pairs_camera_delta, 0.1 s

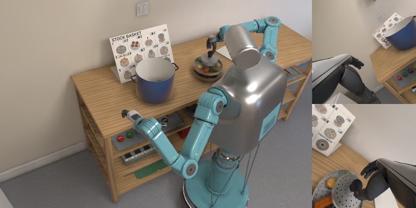R 363 -359 1934, -4 69 73, -26 -71 66, 46, tips 15 16 124, 24 77 126, 6 77 126. L -112 98 1368, -23 47 85, 54 79 -29, 96, tips 15 12 123, 21 -106 124, 4 -106 125. Base. Camera 2128, 3 -71 -70

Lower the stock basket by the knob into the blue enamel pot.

R: position x=+0 y=+15 z=+13 rotation rx=+0.0 ry=+0.0 rz=+0.0 grip=+1 thumb thumb_x=+0 thumb_y=-1 thumb_z=+0 index index_x=+0 index_y=+0 index_z=+0 middle middle_x=+0 middle_y=+0 middle_z=+0 | L: position x=+0 y=+0 z=+0 | base forward=+0 left=+0 turn_left=+0.0
